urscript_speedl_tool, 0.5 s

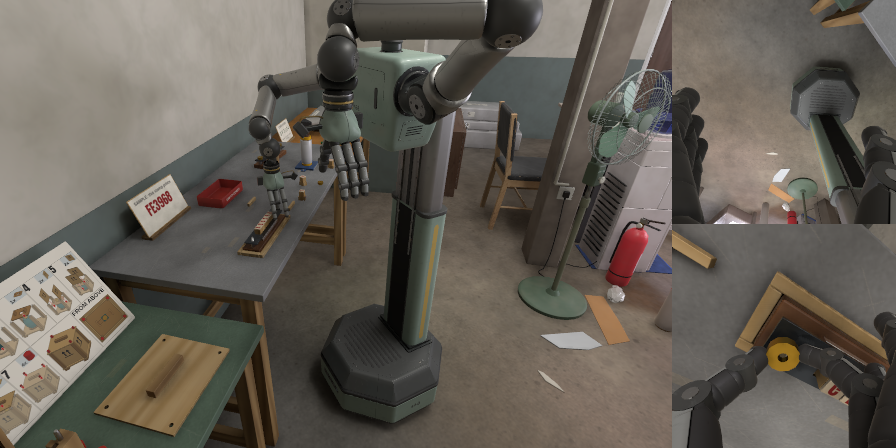R -240 690 1335, 0 100 0, 41 0 -91, 21, tips 0 -21 144, 23 77 145, 0 18 145, -23 77 145. L 3 326 762, 0 100 0, -45 0 89, 126, tips 0 76 145, 23 -74 147, 0 -74 147, -23 -74 147. Base. Camera 757, 0 50 87, 100 0 0

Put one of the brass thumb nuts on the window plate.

speedl(in_tool([-0.001, 0.000, -0.001, 0.00, 0.00, -0.04]), a=5) # right
rq_move(201) # right
set_thumb([0.000, -0.020, 0.004]) # right
set_index([0.000, 0.010, -0.004]) # right
set_middle([0.000, 0.026, 0.007]) # right
set_ring([0.000, 0.010, -0.004]) # right
speedl(in_tool([0.000, 0.000, 0.000, 0.00, 0.00, 0.00]), a=5) # left
rq_move(0) # left
set_thumb([0.000, 0.000, 0.000]) # left
set_index([0.000, 0.000, 0.000]) # left
set_middle([0.000, 0.000, 0.000]) # left
set_ring([0.000, 0.000, 0.000]) # left
set_base([0.000, 0.000, 0.000])
